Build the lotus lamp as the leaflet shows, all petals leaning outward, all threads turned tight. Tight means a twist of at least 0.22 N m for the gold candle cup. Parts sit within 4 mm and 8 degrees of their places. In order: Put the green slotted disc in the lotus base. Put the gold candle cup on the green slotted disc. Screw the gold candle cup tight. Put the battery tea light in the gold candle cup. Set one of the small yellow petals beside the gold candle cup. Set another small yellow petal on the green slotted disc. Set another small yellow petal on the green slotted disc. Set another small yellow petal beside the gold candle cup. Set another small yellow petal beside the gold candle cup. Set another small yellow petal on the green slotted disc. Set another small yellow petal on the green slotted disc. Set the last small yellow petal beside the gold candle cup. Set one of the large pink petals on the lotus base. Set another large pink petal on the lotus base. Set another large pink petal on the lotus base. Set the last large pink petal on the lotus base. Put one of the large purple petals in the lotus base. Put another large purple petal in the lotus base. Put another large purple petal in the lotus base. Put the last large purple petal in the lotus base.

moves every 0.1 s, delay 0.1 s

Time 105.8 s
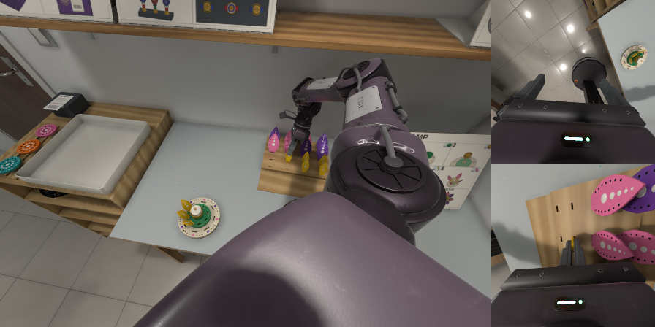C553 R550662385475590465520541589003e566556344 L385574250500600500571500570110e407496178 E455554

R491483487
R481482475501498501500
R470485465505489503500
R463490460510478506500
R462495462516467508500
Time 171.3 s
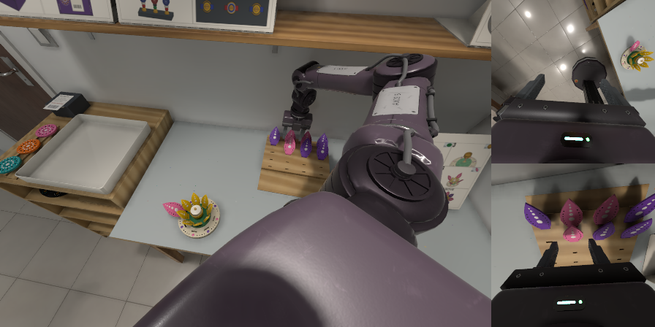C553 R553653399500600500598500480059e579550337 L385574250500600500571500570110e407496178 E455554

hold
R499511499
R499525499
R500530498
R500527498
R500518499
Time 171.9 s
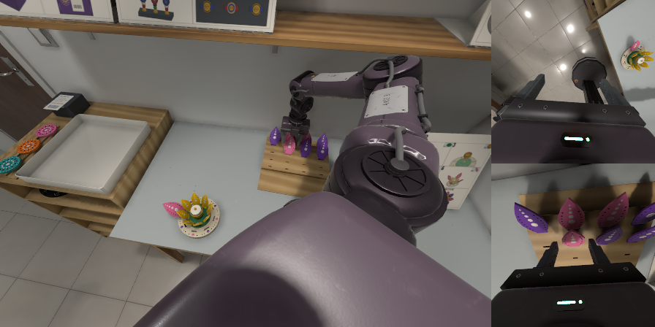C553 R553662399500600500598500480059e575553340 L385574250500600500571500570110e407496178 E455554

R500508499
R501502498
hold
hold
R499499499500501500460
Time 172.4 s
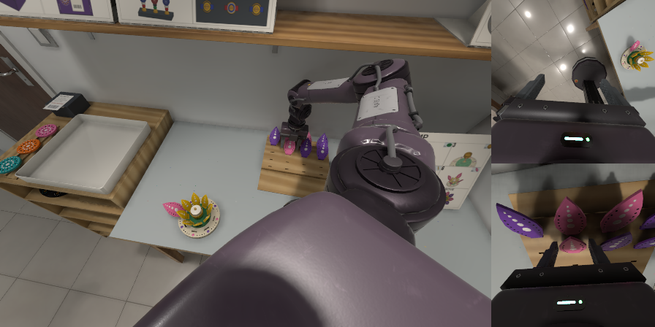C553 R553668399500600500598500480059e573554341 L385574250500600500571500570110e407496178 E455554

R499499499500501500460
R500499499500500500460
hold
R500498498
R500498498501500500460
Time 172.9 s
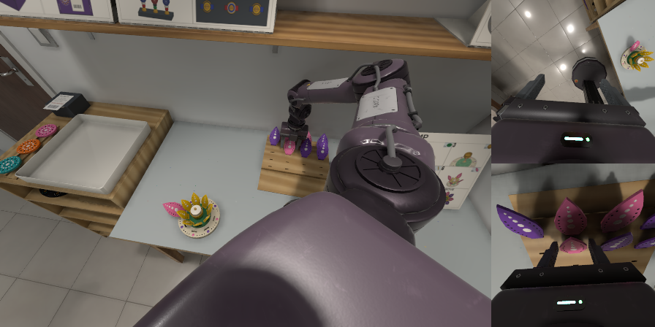C553 R553668400500600500598500479052e573555341 L385574250500600500571500570110e407496178 E455554

R500498498500500500490
R500499498500500500490
R500499498500500500490
hold
hold
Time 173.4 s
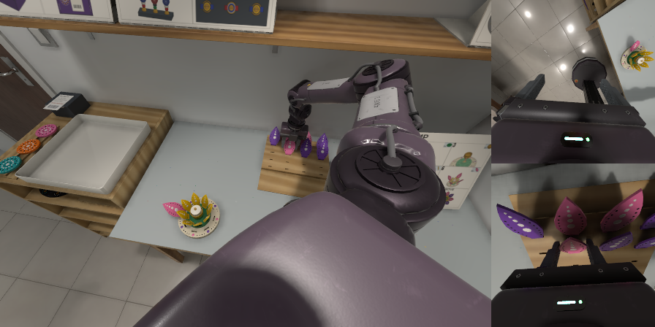C553 R553668399500600500598500479050e573554341 L385574250500600500571500570110e407496178 E455554

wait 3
R500495498
R500490499
R500487499
R499485497
R493482486
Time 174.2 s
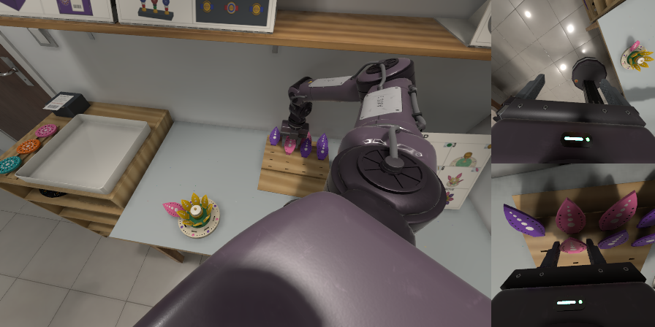C553 R553664400500600500598500479050e574553340 L385574250500600500571500570110e407496178 E455554

R484480474500499500500
R475483462500493500500
R468486453500486500500
R463489449499475500500
R461493448498464500500
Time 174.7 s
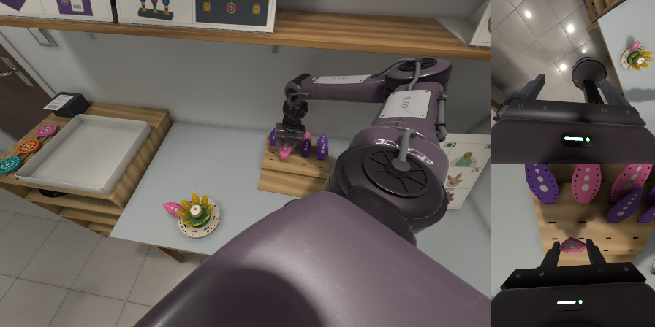C553 R542656384500600501599500490050e584551333 L385574250500600500571500570110e406496178 E455554

R461495449499456501500
R461495449499452501500
R461494448499451501500
R461494448499451501500e480498515
R461494449499451501500e473496520
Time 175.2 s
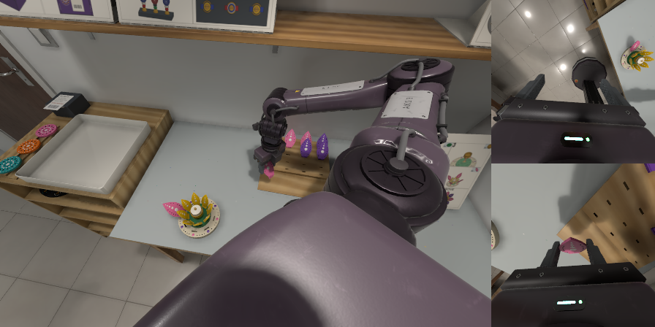C553 R520652356500600499574501567050e583551334 L385574250500600500571500570110e407496178 E455554

R460494449499451501500
R461494449499451501500
R462495448498451502500
R461495449498451503500
R461495449499451503500e438498515
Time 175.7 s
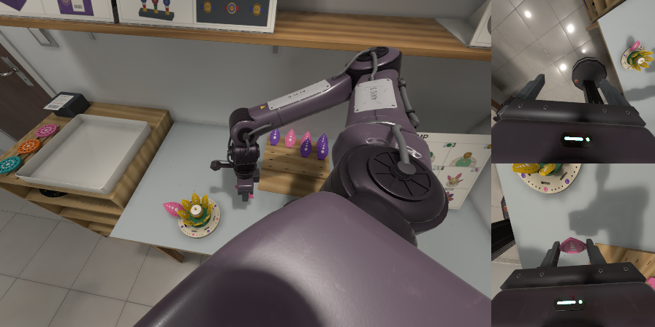C553 R498650328500600496487503599050e564550345 L385574250500600500571500570110e407496178 E455554

R461494448499451503500
R461494449499451502500
R459497451500454503500
R458502455500460503500
R458511467499471502500e440505484
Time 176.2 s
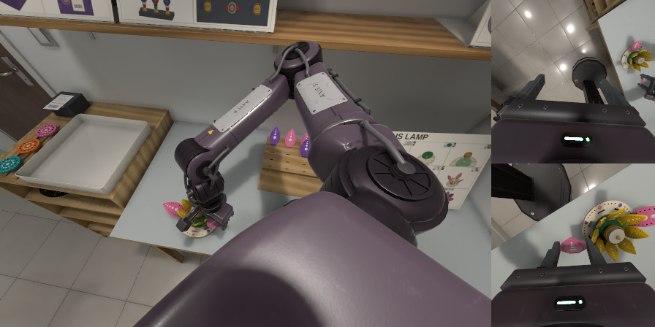C553 R476647301499600495412502547050e527550350 L385574250500600500571500570110e407496178 E455554

R459520482499482502500
R468525500500491502500
R478525512500497501500
R487521515
R494515513
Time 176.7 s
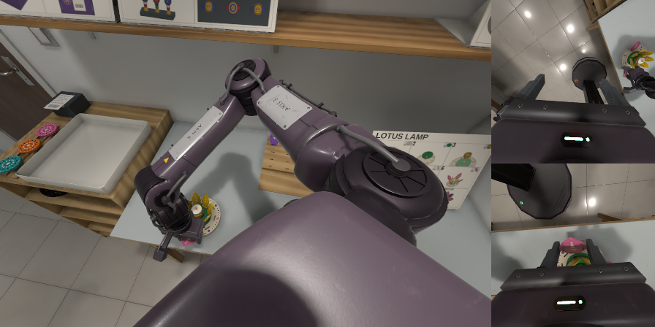C553 R456658294500600494401501516050e506556343 L385574250500600500571500570110e408496178 E455554

R497507507
hold
hold
hold
hold
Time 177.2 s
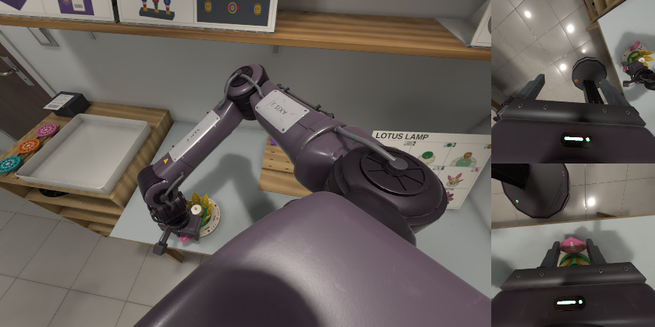C553 R454662297499600494401500517050e505558342 L385574250500600500571500570110e407496178 E455554

hold
R502500501
R503500502
hold
hold
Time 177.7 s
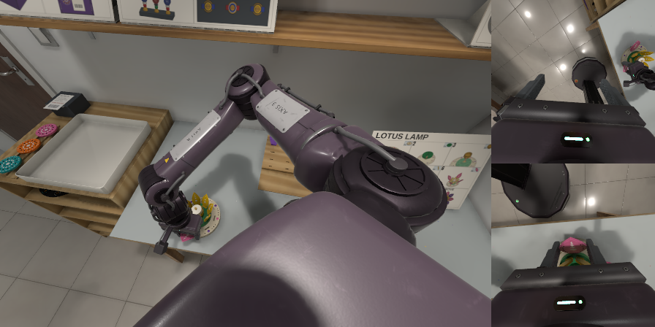C553 R454662298499600494401500517050e506558343 L385574250500600500571500570110e407496178 E455554

R501502500
R501504500
R501505499
R501505500
R501503500
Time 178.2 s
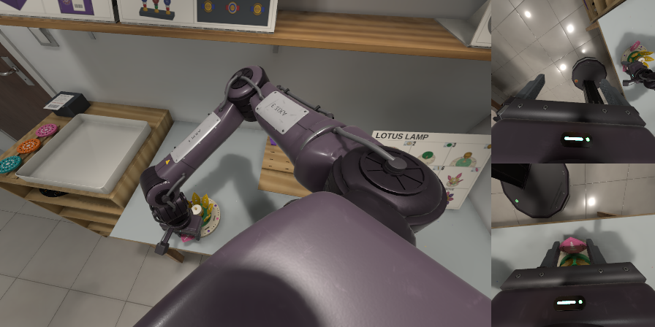C553 R454664298499600494401500517050e505559342 L385574250500600500571500570110e407496178 E455554

R501501500
hold
hold
R501504499502500500500
R501507499504500500510
R501505499503500500506
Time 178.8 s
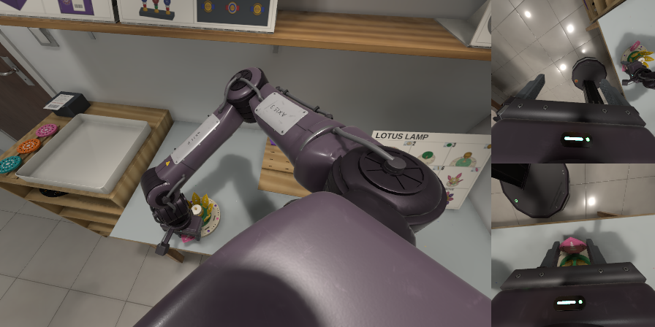C553 R454666298499600495401500517050e504560342 L385574250500600500571500570110e407496178 E455554

R501501500
hold
hold
hold
R501498500
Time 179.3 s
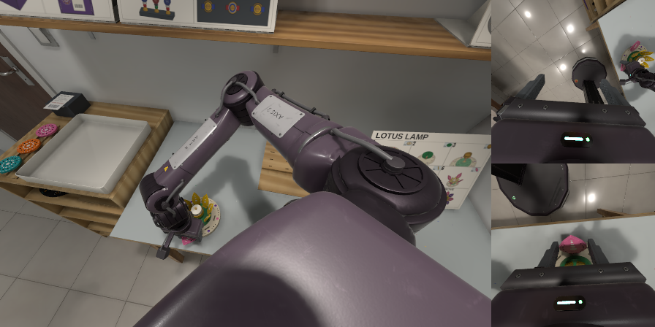C553 R454667297500600497401500517056e503560341 L385574250500600500571500570110e407496178 E455554

R501494500
R501489500
R501484500
R502480501
R504472503
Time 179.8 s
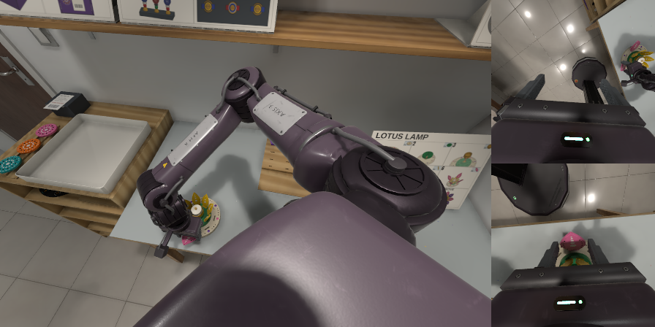C553 R454663297499600497401500517056e504558342 L385574250500600500571500570110e407496178 E455554

R508464507500501499500e510476507
R519463519501505499500
R530466530501511500503
R538478540501523500500
R543490546502535499500
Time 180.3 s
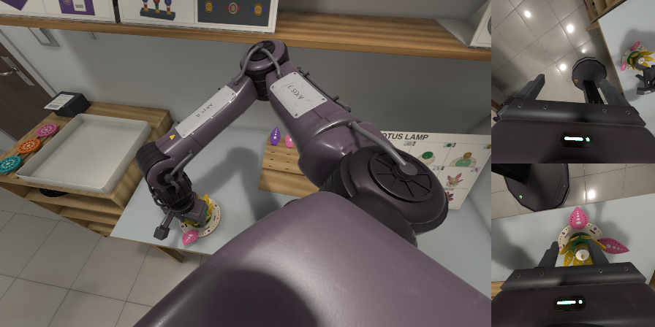C553 R462645306499600498403500525056e517547348 L385574250500600500571500570110e408496178 E455554

R544499548502543499500e558498506
R544503548503547499500
R544503547504549500500
R544503546504549501500
R544503547504549502500
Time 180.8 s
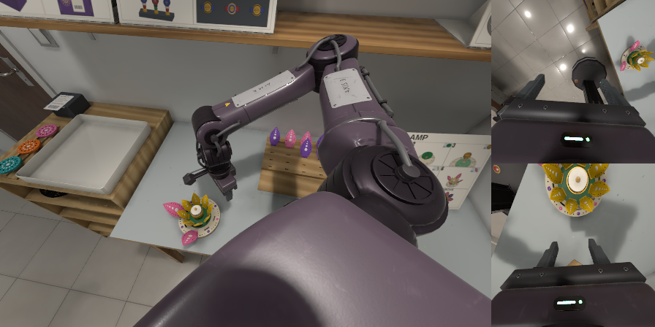C553 R485644332501600503453497588059e550547349 L385575250500600500571500570110e407496178 E455554

R544504547504549502500
R544504547504549502500
R543503547504549503500
R543503547504549504500
R543503547504549505500
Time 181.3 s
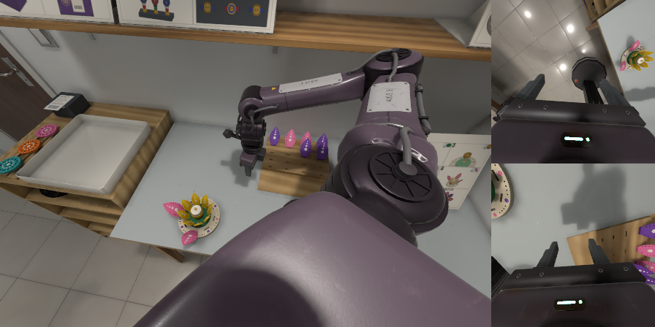C553 R510646358502600509545491589059e575550340 L385574250500600500571500570110e407496178 E455554

R543502546505549505500
R543502546505548505500
R542502547505546506500
R542503546504542506500
R540503544503531505500
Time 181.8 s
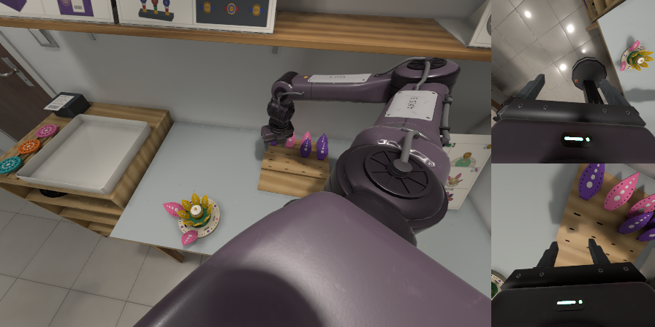C553 R534648385503599515599495515059e585550333 L385574250500600500571500570110e406496178 E455554

R537504540503520503500
R530504532502511501500
R524504525
R516505518
R510506510e490499507 Le499501503
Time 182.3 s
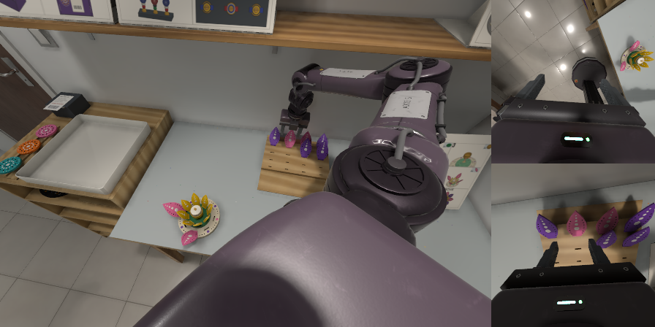C553 R553651406504599517598500479059e583551335 L385574250500600500571500570110e406496178 E455554

R504503504
R501498501
hold
hold
R500499499
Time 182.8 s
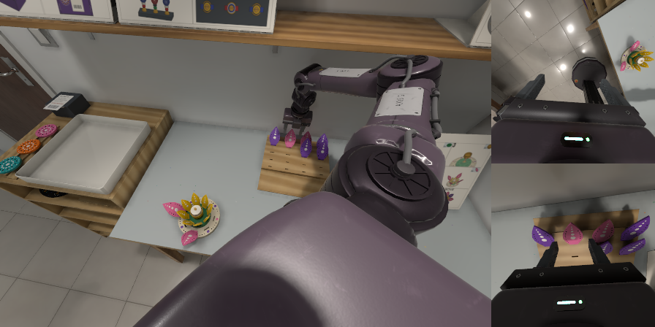C553 R556653409504598517598500480059e581550336 L385574250500600500571500570110e406496178 E455554

hold
R500506500
R500518501
R500526502
R501528503
R501523503
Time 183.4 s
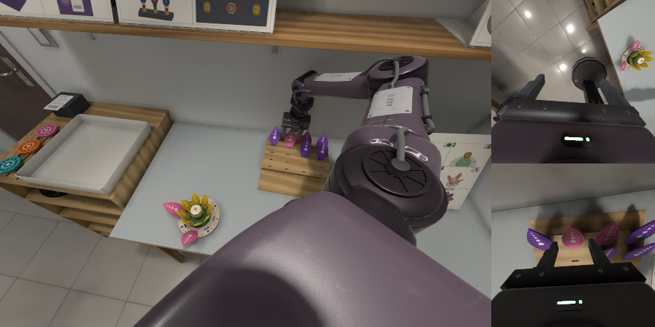C553 R556660410504599517598500480059e577552339 L385574250500600500571500570110e406496178 E455554

R501513501
R501505499
hold
hold
R499498499500501500460
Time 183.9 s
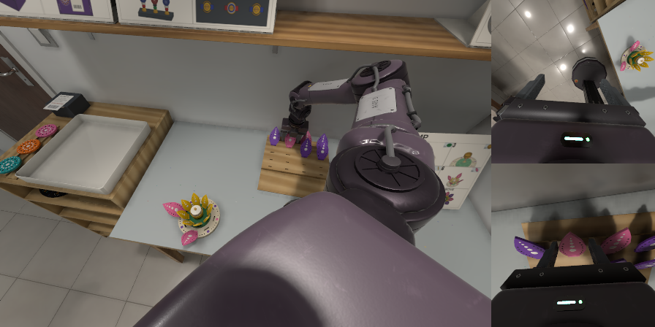C553 R556668411504598517598500480059e573555341 L385574250500600500571500570110e406496177 E455554

R499499499500501500460
R500499499500500500460
hold
R500498499501500500460
R500498499501500500490
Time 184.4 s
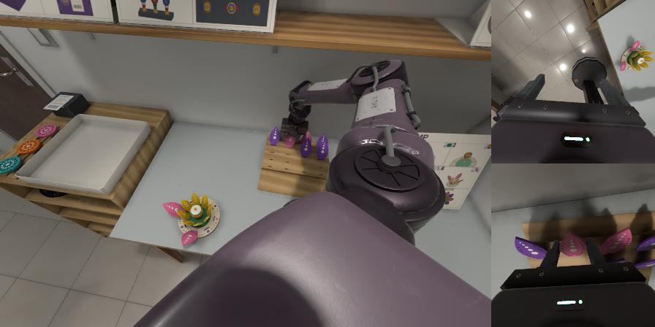C553 R556668411504599517598500479050e572555341 L385574250500600500571500570110e406496178 E455554

R500498499500500500490
R500499499500500500490
R500499499
hold
hold
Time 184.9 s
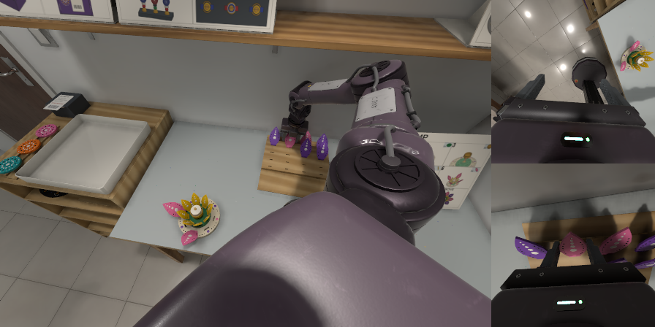C553 R556668411504598517598500479050e572555341 L385574250500600500571500570110e406496178 E455554

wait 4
R499498498
hold
hold
R500494498
R500490498
R500488498
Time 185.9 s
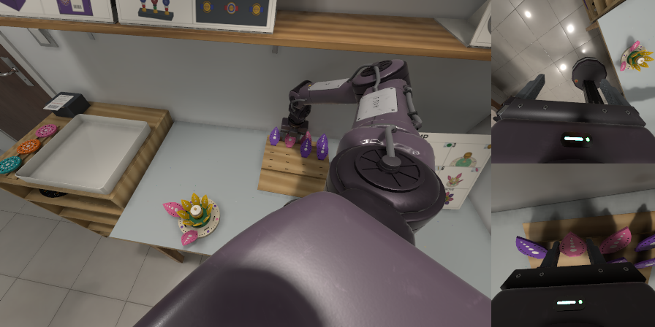C553 R556667411504598517598500479050e573555341 L385574250500600500571500570110e406496177 E455554

R498486497
R490483489505500499500
R481482480510497497500
R472485475515484492500
R466489474518469486500
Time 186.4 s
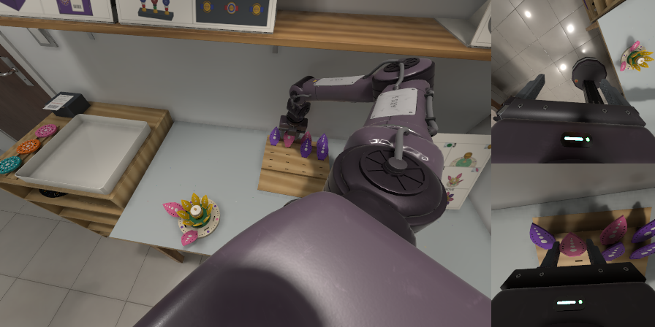C553 R551659407506597525598499481050e581552336 L385574250500600500571500570110e406496177 E455554

R467494477512460482500
R473498480504455479500
R477500483499454477500
R480500484497454476500
R480499485496454476500e487500510
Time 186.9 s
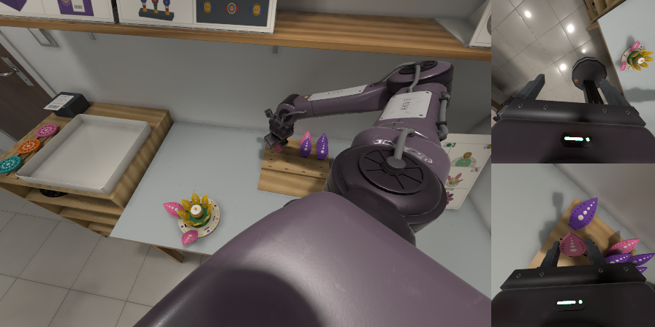C553 R535657396509588546579466551050e585551334 L385574251500600500571500570110e406496178 E455554

R480499484496454476500e485498511
R479499484496454476500
R480500484496454475500
R480500485497454475500
R481500485497454476500
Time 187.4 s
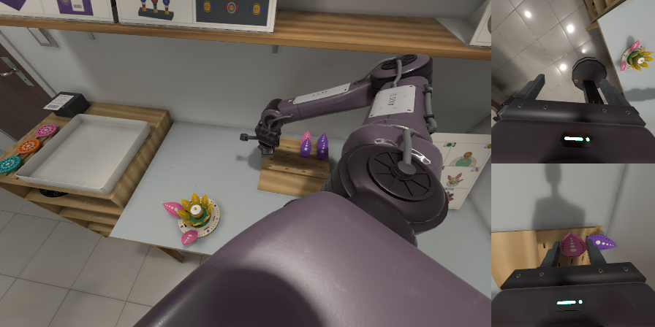C553 R524657388509588546490454589050e578551339 L385574250500600500571500570110e407496178 E455554

R481500484496454476500
R480500484496454475500
R480500484497455475500
R480500485497455475500e479505509
R480499485496455475500e479504509
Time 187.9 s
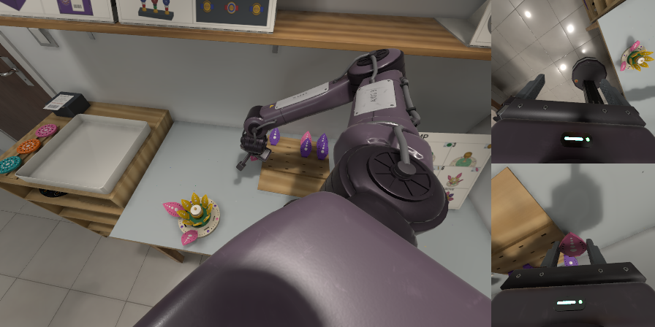C553 R512657380509587548411486543050e568551344 L385574250500600500571500570110e407496178 E455554

R481500484496454475500e474499508
R480499485496454475500e473498509
R480500484496455475500e474503507
R480500484496455475500
R481500485497454474500
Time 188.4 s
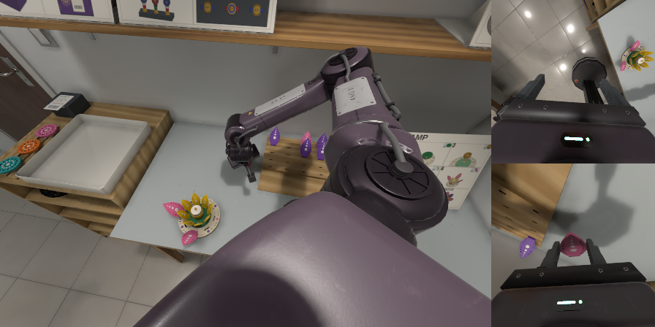C553 R501658372509587548415532458050e555552348 L385574250500600500571500570110e407496178 E455554

R481500485497454474500
R481500484496455475500
R480500485496455474500
R480500485496455474500
R481500485496456474500e468500498
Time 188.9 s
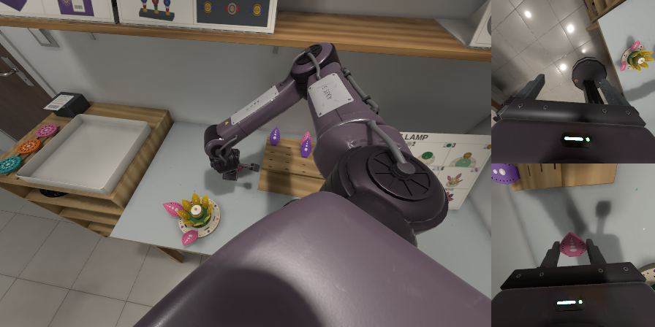C553 R490658364508586550500550413050e538551350 L385575250500600500571500570110e407496178 E455554

R480499485496456474500e470502498
R479500483495455475500e468497496
R477501482494455476500 Le500498503
R474502478489458480500
R470503473483464485500
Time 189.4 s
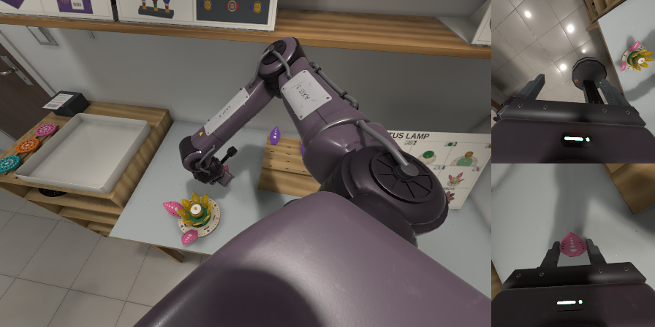C553 R478658355508587549584520450050e520548348 L385574250500600500571500570110e407496178 E455554

R470505472482477493500
R473505474484490499500
R481505479489497501500
R489504486495499501500
R495503493498500501500
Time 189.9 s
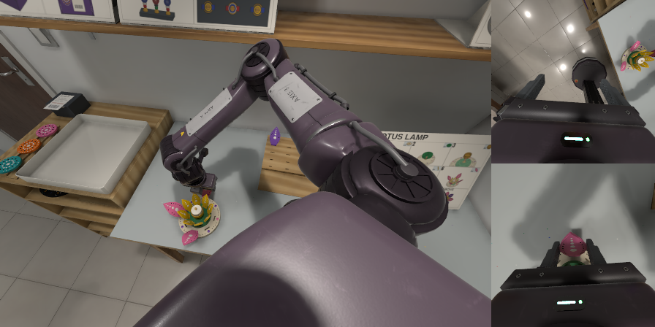C553 R463662341505597525599500483050e513548346 L385574250500600500571500570110e407496178 E455554

hold
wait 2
R501499500
hold
R501499500
hold
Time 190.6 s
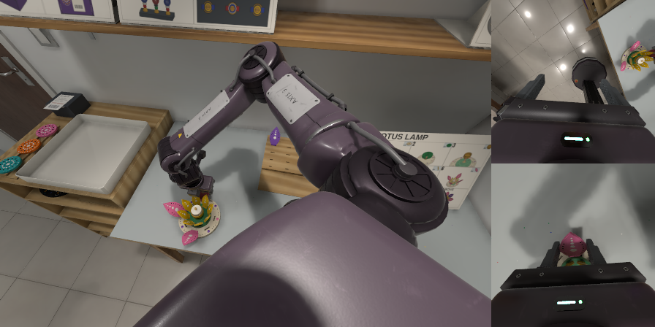C553 R461662340504597523599500483050e512549346 L385574250500600500571500570110e407496178 E455554

R502500500
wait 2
R501502500
R501504499
R502505499
R501505500
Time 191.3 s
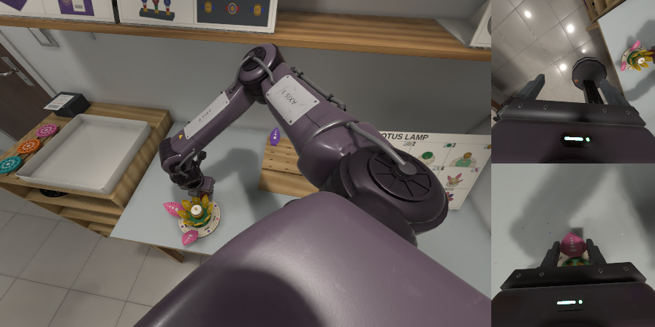C553 R461664340504597523599500483050e512550346 L385574250500600500571500570110e407496178 E455554

R501503500
hold
hold
R501504500497500501500
R501507501495500501510
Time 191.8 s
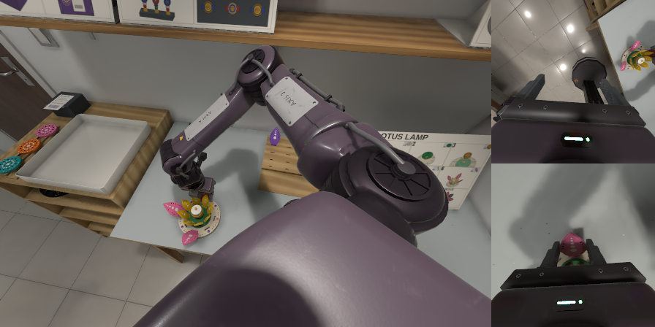C553 R461666340504597523599500483050e512551346 L385574250500600500571500570110e407496178 E455554

R501505500497500501506
hold
hold
hold
hold
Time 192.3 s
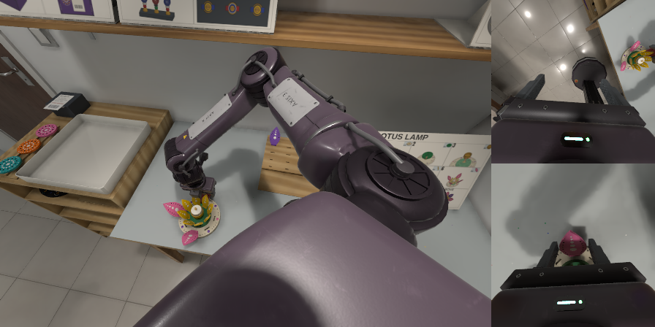C553 R461668340503598519599500483056e514552346 L385574250500600500571500570110e407496178 E455554

R501499500
R501494499
R501489498
R501485496
R502481496
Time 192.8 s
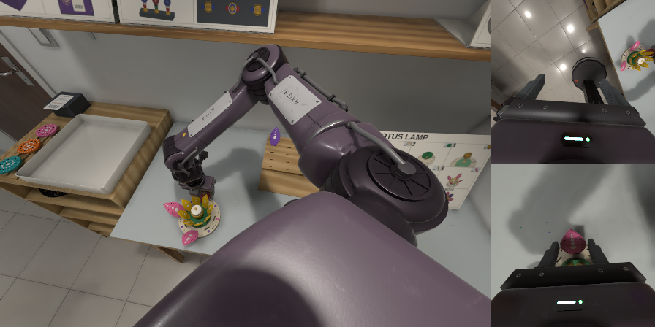C553 R461664339503598519599501483056e514550346 L385574250500600500571500570110e407496178 E455554

R508474503
R518471510500503500503
R532476518500516502500
R543483524501530505500
R541491523501541508500
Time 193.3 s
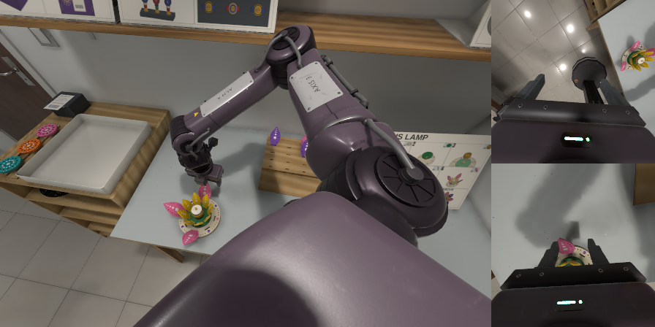C553 R472651345504598519594503466056e526543349 L385575250500600500571500570110e408496178 E455554

R534496520501548510500
R529498516502551510500
R526499514502552509500
R524500513501551509500e525504496
R524500514501551510500
